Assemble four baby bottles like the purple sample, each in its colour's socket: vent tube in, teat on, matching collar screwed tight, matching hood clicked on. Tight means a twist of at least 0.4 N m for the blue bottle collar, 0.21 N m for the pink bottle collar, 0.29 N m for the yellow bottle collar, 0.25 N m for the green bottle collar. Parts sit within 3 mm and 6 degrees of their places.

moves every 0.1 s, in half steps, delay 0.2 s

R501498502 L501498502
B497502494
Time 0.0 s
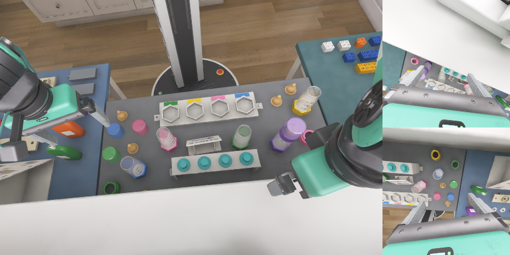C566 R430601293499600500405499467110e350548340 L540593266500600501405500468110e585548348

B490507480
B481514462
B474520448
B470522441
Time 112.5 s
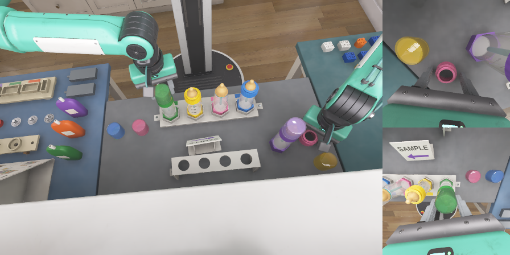C566 R467631334499600500403499474049e377566345 L582667309500600500423500564069e625555370

hold
hold
hold
hold
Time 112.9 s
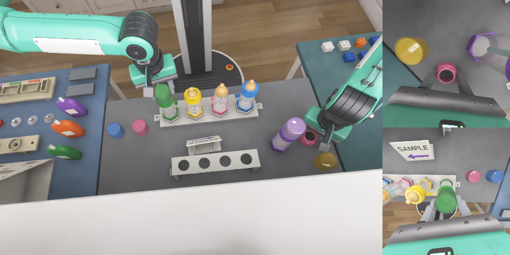C566 R467631334499600500403500474049e377566345 L582667309500600500423500564052e625556370

hold
L500500500500500500504
R500512502
R500498502
R500486502 L500498502
R500484502
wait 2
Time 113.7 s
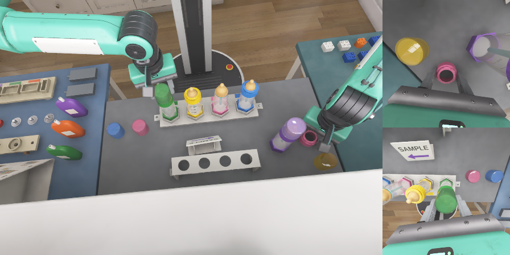C566 R467630334500600501403500474049e377566345 L582667309500600500423500564052e625556370

R500496502
hold
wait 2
R500506502 L498478501500496500500
R500512502 L498452501500490500500
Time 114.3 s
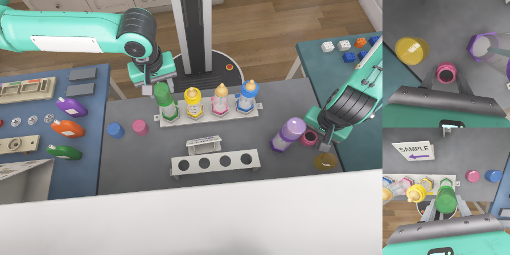C566 R467630334500600500403500474049e376565345 L582667309500600500423500564052e625555370

L497418503500474500500
R500502502500500500516 L491392510500458500500e523446516
L479378517500446500500
L467378525500440500500
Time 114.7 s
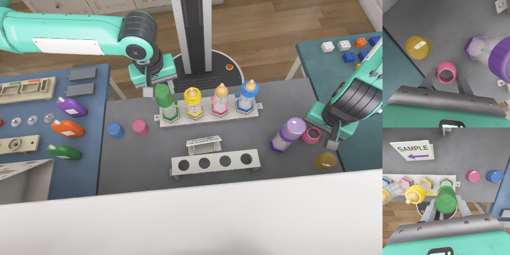C566 R467631334500600501403500474049e376566345 L582658309500600500418500557052e628551372

L451392537502436500500
R500496502 L434408549501432502500e507462504
R500480502 L416430561501430502500e493468494
R498458501 L402448568502428500500
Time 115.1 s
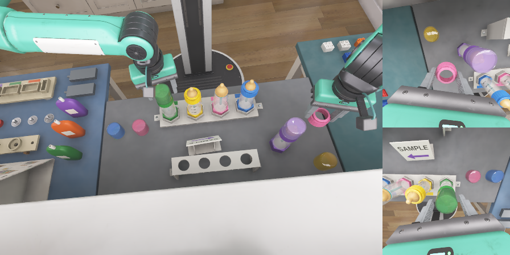C566 R467631334499600501403500474065e377566345 L575633314500600499401500517052e633540377

R492426500 L393460566502428500500
R482406498 L389462557501426502500
R452430488500498500500 L385462545501428502500e445492441
R421476478500496500500 L381464538500428502500e431488431
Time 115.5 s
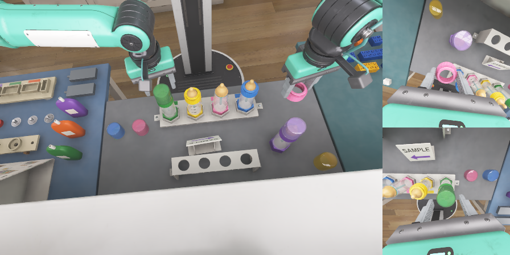C566 R467623334500600500403500474065e376562345 L556621327500600500406500465052e631535374

R404522472500496500500 L377468529500430500500e420492426
R402550471500496500500 L377480523502434500500e409502426
R404566474500496500500 L390520518501438502500e411526434
R408566473500496500500 L414558513500444502500
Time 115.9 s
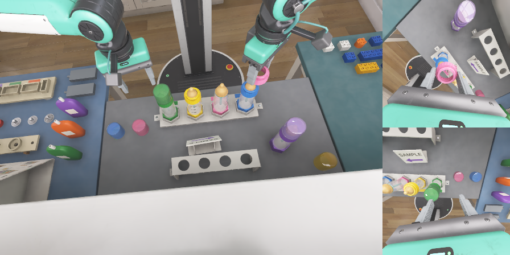C566 R453616330500600500404500472065e363556352 L531614335500600499437500422052e617532360

R410568473500496500500 L451570508500456502500
R414570474498496501500 L480562505500470502500
R425580479498496501500 L497538503500484502500
R440588483500496500500
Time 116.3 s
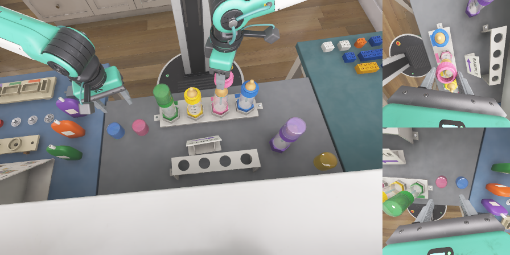C566 R432630324500600501405501469065e352557365 L512623338501600500472501404052e601540349

R461580490
R483560496498498501500
R498532500
hold
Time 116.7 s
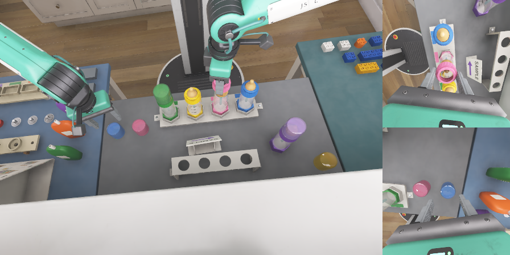C566 R419648320500600501406501466065e349561371 L512627338500600500479500402052e600544349

hold
hold
hold
R501498502
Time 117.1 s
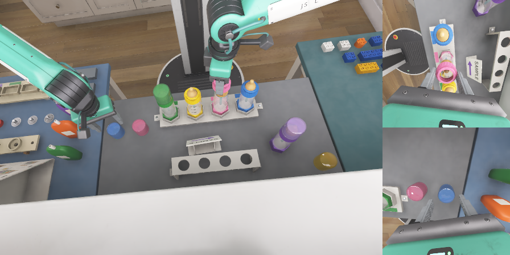C566 R418652320499600500406499466065e349562370 L512627338500600500479500402052e600544349

hold
R503496503
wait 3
R501520502 L504518501
R500542502 L504536499498500500500e494518499
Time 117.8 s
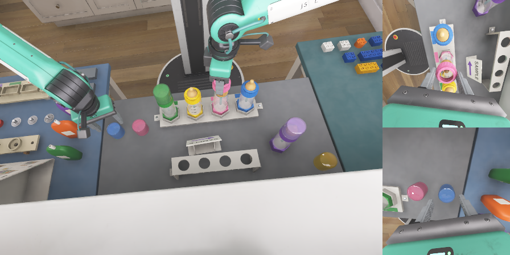C566 R418652320500600500406499466065e349562370 L512627338500600500479500402052e600544349

R501552502e513518489 L504542499e492520498
R502546500 L502538500e492518498
R500532502500500500500 L501528502e494516499
R501516504 L501516502e496510499
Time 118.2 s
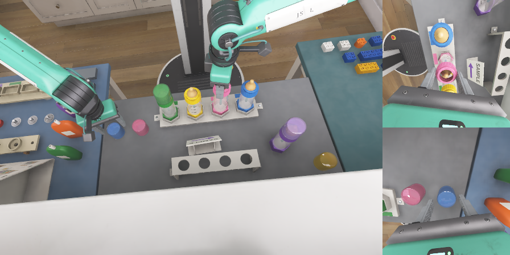C566 R418660320500600500406500466065e351565369 L512634338500600500479500402052e599547349

R501504502 Le501510502
hold
L504504501
R501500502500500500474
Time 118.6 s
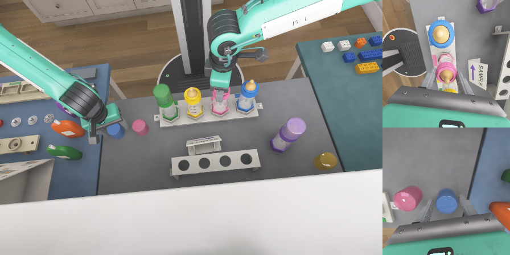C566 R418665320500600500406500466065e352567368 L512638338501600500479500402052e598549349

hold
hold
hold
hold
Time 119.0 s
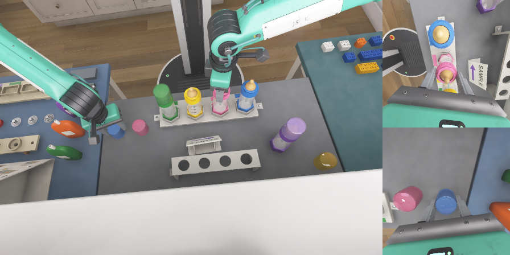C566 R418665320500600500406500466047e352567368 L512638338500600500479500402052e599549349

hold
R501498502500500500504 L501504502500534500500
L501504502500572500500e493486494
L503504503498600500500
L503504503498614500500e492472492
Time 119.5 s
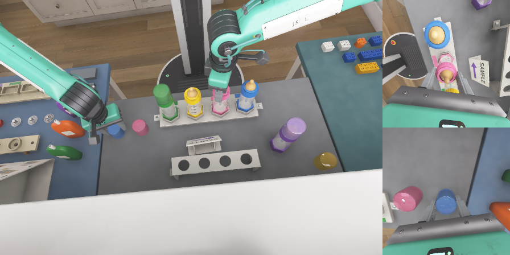C566 R418665320500600500406500466046e352567368 L512638338500600500463500407052e598549349

L503504503498620500500
L503504503500622500500
L503504503500622500500e491474494
R502498500 L504504501498622500500
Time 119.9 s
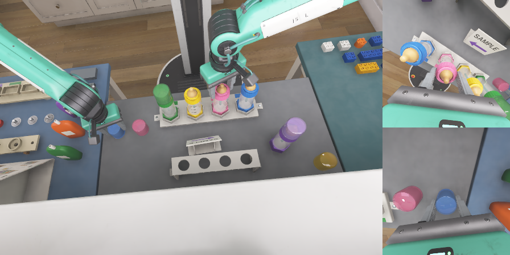C566 R418665320500600500406500466047e352568369 L512638338500600500411500454052e596544347

L504504501498622500500
L504504501500622500500e489480493
L504504501500624500500
L502504500498624500500e481480493
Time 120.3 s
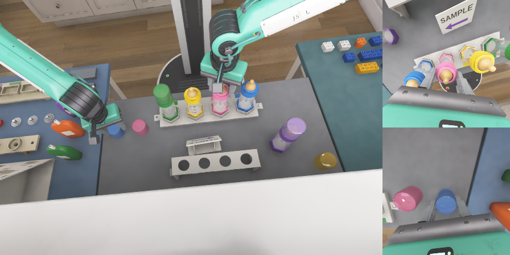C566 R418665320500600500406500466047e352568369 L512638338500600500414500550052e595539346

Re500502500 L502504500498622500500
L502502500498622500500
R502498500 L502504500498622500500
L504504501498620500500
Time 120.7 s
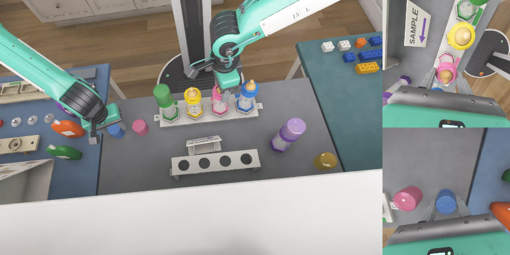C566 R418665320500600500406500466047e352568369 L513638338499600501486499599052e592533345

L502502500498620500500e487482495
L502504500496622499500
L502504500496622499500
L501504502498622500500
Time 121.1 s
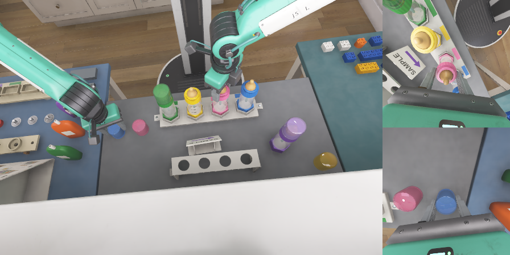C566 R418665320500600500406500466047e353567368 L513638338500600501568499573052e590530344

L502504500498622500500e504514501
L501504502498620500500
L501502502498620500500
L501504502498622500500
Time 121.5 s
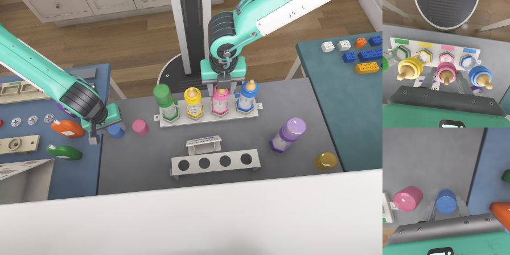C566 R418665320500600500406500466047e353567368 L512638338501600501600499492052e588529344

L501504502498622500500e486488497
L501502502498616500500
L501502502500588500500
L503502503500556500514
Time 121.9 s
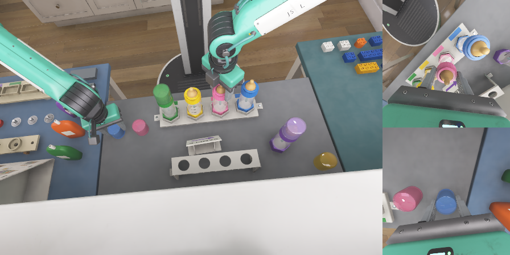C566 R418665320500600500406500466047e352567368 L512638338501600500556500417052e586527343

L503500503500528500500
L501494502498504501500
L501492502498468501500e504494501
L503494503500436500500e504502501
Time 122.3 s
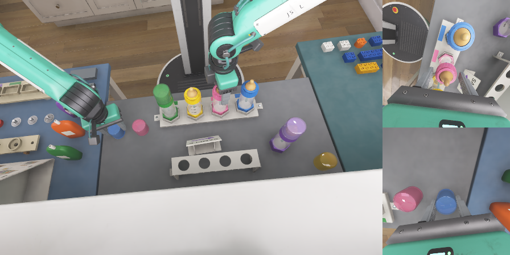C566 R418665320500600500406500466047e352567368 L512639338501600500523500403066e585526343

L503498503502410500500
L501500502502394500500e508518502
L502498500500388500500
L501498502500386500500
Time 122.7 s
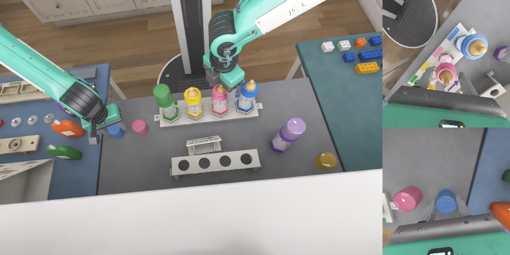C566 R418665320500600500406500466047e352567369 L512638338500600500568500427066e587527343

L501498502500386500500e508518502
L501500502500386500500
L501500502500386502500e510516502
L501500502500388502500
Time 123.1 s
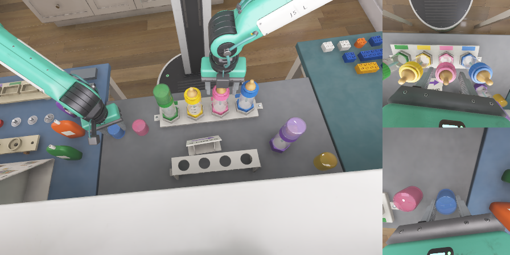C566 R418665320500600500406500466047e352568369 L512638338501600501600499502066e589530344

L501498502500388500500
L503500503500386500500e512518503
Re503500497 L501498502500386500500
L502500500502386500500e510522502
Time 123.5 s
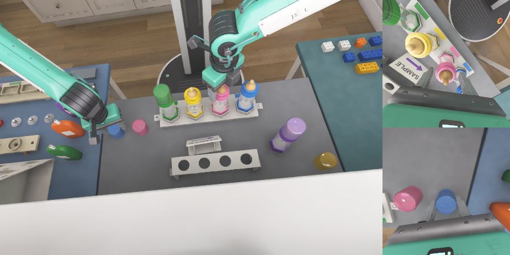C566 R418665320500600500406500466047e352567368 L512638338500600500573500568066e592534345

L501502502502386500500
L500496500500386502500e509514504
L501498502500388502500
L501498502500388500500
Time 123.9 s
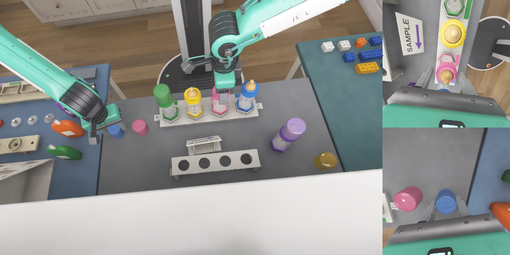C566 R418665320500600500406500466047e352567368 L512638338500600501487499599066e594538346

L503500503502386500500e509528506
L502500500500392500500
L501500502500416500500
L501498502500446502477e505510503
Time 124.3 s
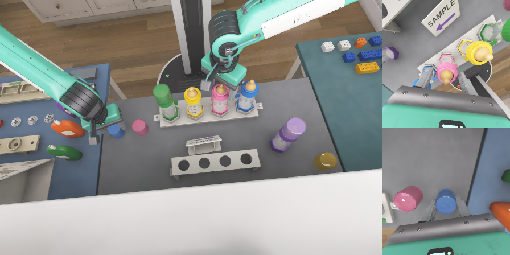C566 R418665320500600500406500466047e352567368 L512638338500600500418500557066e596542347

L501498502500474502500
L501498502500490500500
L501498502500498500500
hold
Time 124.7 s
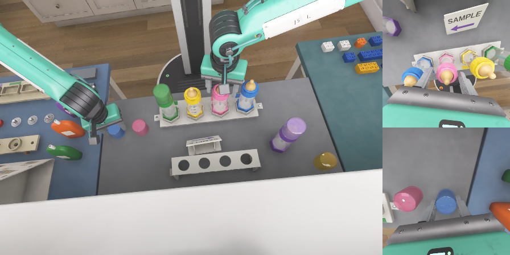C566 R418665320500600500406500466047e352567368 L512638338500600500403500525066e597545348

hold
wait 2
L501500502500534500500
L501500502500570500500
L501500502498596500500e489480493
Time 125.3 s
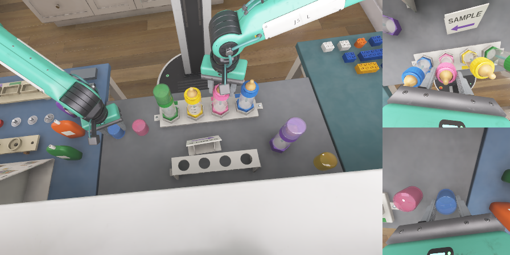C566 R418665320500600500406500466047e352567368 L512638338500600500403500525052e597545348

L501500502498610500500
L501500502500616500500e485474492
L501500502500618498500
L501500502499618498500
